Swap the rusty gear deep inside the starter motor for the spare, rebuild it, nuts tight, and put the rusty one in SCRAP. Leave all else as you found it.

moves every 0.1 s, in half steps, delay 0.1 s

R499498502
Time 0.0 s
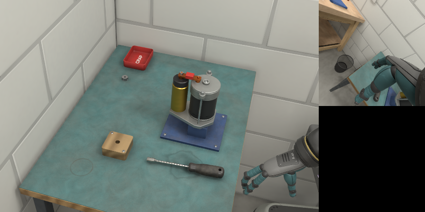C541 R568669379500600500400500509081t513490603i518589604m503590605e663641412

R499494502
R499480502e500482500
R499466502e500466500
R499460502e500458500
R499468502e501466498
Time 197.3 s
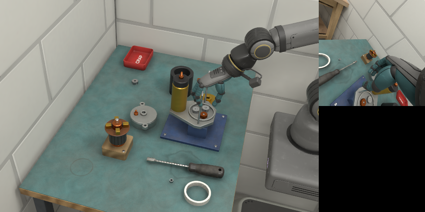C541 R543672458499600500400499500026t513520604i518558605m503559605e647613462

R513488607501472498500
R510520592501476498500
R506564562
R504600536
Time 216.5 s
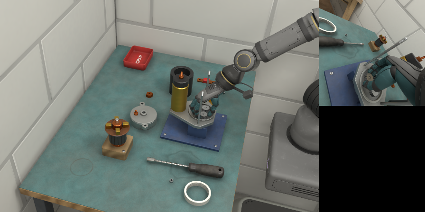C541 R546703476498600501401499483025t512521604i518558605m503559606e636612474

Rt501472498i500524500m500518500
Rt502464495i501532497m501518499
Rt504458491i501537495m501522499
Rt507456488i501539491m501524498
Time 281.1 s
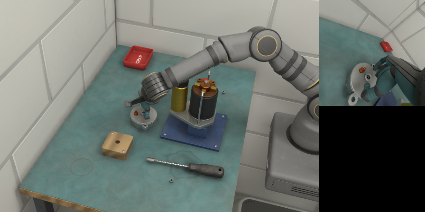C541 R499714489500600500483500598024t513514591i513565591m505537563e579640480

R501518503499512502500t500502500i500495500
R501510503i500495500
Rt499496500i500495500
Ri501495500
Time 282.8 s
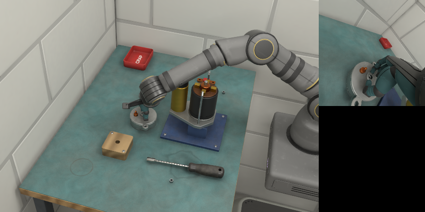C541 R499716489499600500489500599010t513521591i516550591m505537558e577643480

Ri504479485
R501504503501500498500
Rm500500498
hold
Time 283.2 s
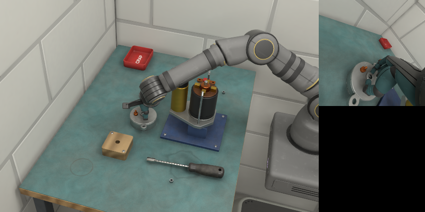C541 R500716489500600500489500599009t514522592i515550592m505537556e577642480

R500500500
R500480500m500501498
R499450502
R499412502t500516490i505479485
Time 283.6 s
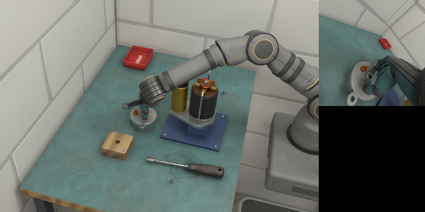C541 R500715489500600500489500599009t516523592i515550593m505537554e577643480

R501380503t499513492i505480485
R502362501t498513492
R504354500t498514491i505479484e524468494
R513354499500502500500t498516490i505477482
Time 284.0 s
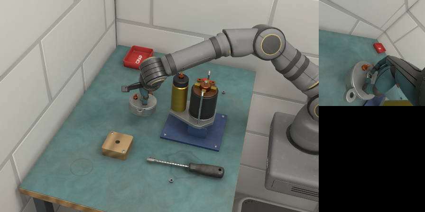C541 R499698490500600500489500599009t516523592i515550593m505538553e581638479

R529356498500506500500
R543360495500508500500
R554362493500510500500
R561370491500512500500
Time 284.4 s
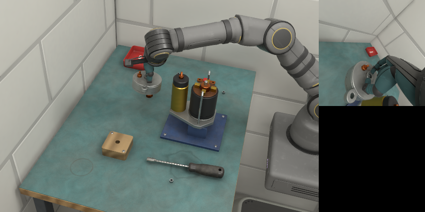C541 R504675489500600500492500600009t516523592i515550593m505538553e585632477

R570378490500514500500
R588400488500518500500
R608422485500520500500
R624442483500524500500
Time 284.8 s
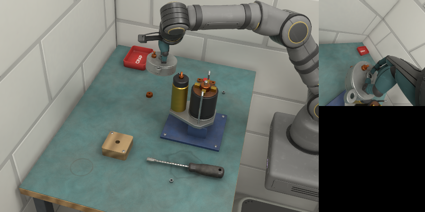C541 R515657487500600500499500600009t516523592i515550593m505538553e593625475

R633456482498526499500
R633466482499526497500
R623478484499524497500t497516490i505477481
R597504487501520498500
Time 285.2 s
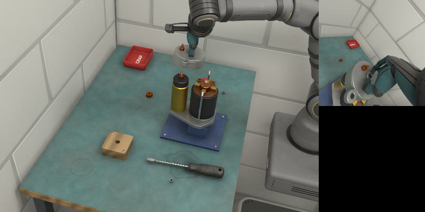C541 R535650484499600500512500599009t516523592i515550593m505538553e609616472

R569534494500516500500
R539572498
R519598501
R508598501
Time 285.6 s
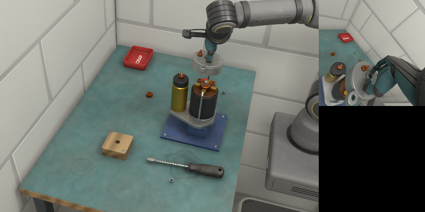C541 R545656482499600500520500598009t515523592i515551593m505538553e620612467

R502582501
R502552501
hold
hold
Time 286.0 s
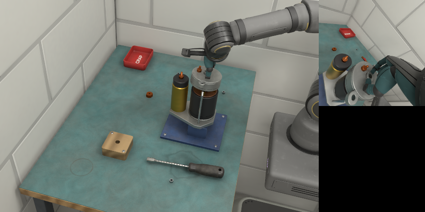C541 R546668482499600500520500598009t515523592i515551593m505538553e621612467

R499502502
hold
Rt497516490
hold
hold
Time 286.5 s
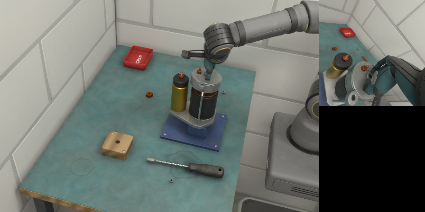C541 R546669482500600500520500598009t514523592i515551593m505538553e621612467

R499498502504494495500
R498498499508488490500
R498498499509484486500
R498498499511484487500
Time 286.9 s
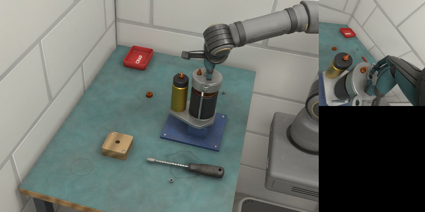C541 R546669482501600502518498598009t511523592i515551593m505538553e620612467

R500498500508488490500
hold
hold
hold
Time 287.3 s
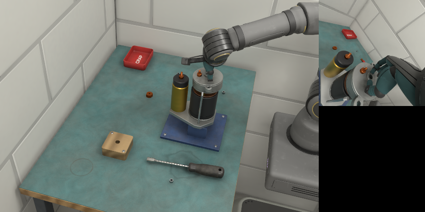C541 R546669482507600507511492599009t510523592i515551593m505538553e619613468

hold
R499498502500514504500
R499498502501528509500
R497498501502538511500
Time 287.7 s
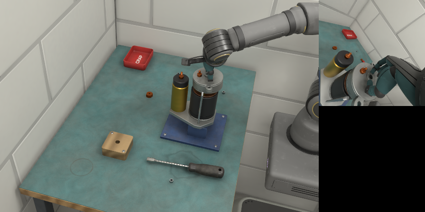C541 R546669482507600507511492599009t510523592i515551593m505538553e619613468

R497498501502538511500t503516491
R499498502501528509500
hold
R499500502
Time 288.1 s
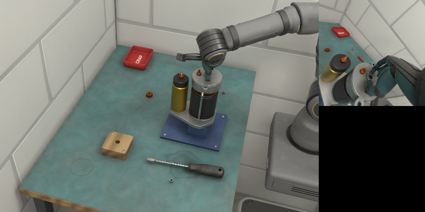C541 R546669482502600507530492595009t510523592i515550593m505538553e615614469

hold
Rt504516490i505477480
hold
hold
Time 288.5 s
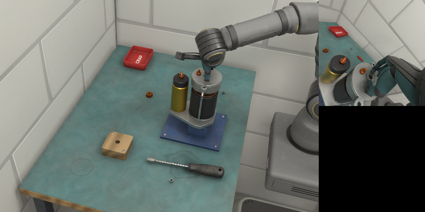C541 R546669482502600507533493594009t510522592i515550593m505538553e615614469

R501498503497502501500
R501500503497504503500
R501502503496506505500
R501506503
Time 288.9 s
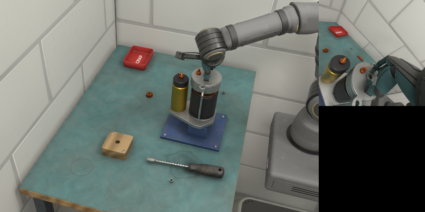C541 R546669482501600506534494594009t511522592i515550593m505538553e615614469

R499510502
R499512502
R499512502
R499512502
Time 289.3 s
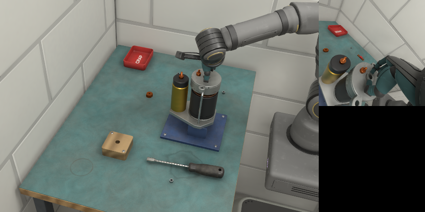C541 R546671482500600505536495593009t511522592i515550593m505538553e615614469

R501514503t503517490i505478481
R502516501
R500516500
R500516500t504515492
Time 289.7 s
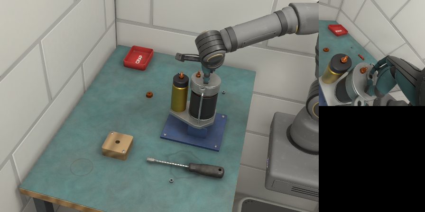C541 R546673482499600505536496593008t511523591i515550593m505538553e615614469

R498518499
R498518499
R498516499
R498516499e495500509
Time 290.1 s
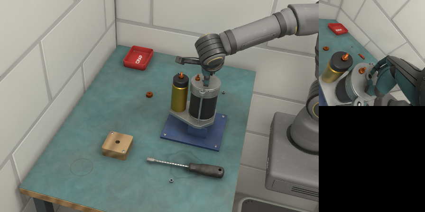C541 R546675482500600505536495593008t510523592i515549592m505538553e614614469

R498512499
hold
hold
Ri505479484
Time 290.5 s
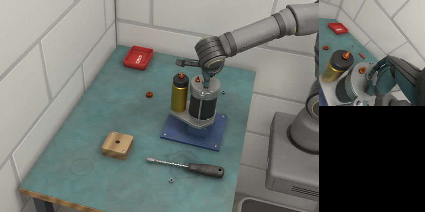C541 R546676482499600506536495593008t511523591i515549591m505538553e614614470

hold
hold
R496502500t502509497i502488493
R496500500t500500499i500499500
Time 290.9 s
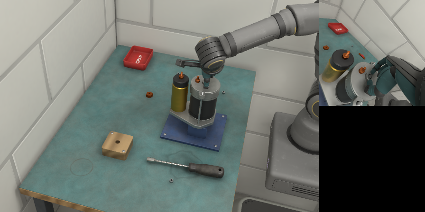C541 R546677482499600506536495593008t511523591i515549591m505538553e614614470

R495500502t499499500i499501500
Rt499498500
Rt500497500i499502500
R499496504t500497500i499502500
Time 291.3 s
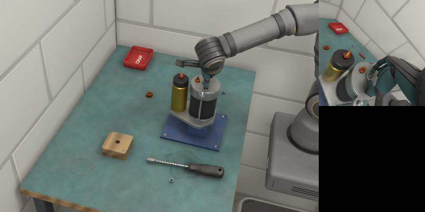C541 R546676482500600505536495593010t510522592i515551592m505538553e614614470

R499474504t501491500i498511499m500499503
R497450507500498500500t502492499i498512499m500500505
R495444526500494500500t503496499i499509500m500500505
R490454550500488500500t503501499i500503500m500500505
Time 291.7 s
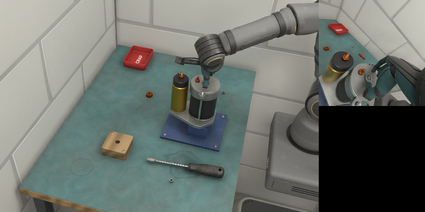C541 R546674482499600505535496593021t510514591i514560591m505537555e615614470

R483482584498480499500t502503500m500500504
R478508609498474499500t501502500m500499504
R476538626498472499500
R477560630498470499500
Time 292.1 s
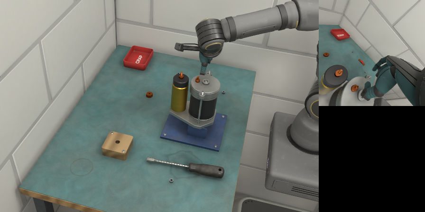C541 R543669492499600504527496596022t513515591i514563591m505537561e617613470

R478580626498470499500
R478590622498472499500
R478598620498472499500
R477600617498472499500
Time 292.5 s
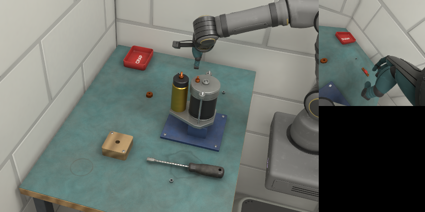C541 R540679512500600503512497599021t513516591i514563591m505536562e615614475

R477602617498472499500
R478602616497472501500e463534569
R478602616497472501500
R478602616497472501500
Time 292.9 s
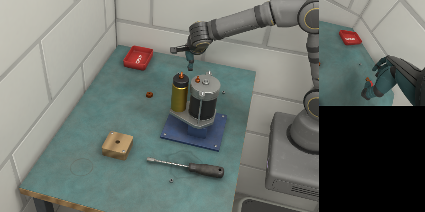C541 R536695530500600502498498600021t513516591i514563591m505536562e609618484

R479602612498472499500
R479600606498474499500
R484590582500480500500
R490576556499488502500
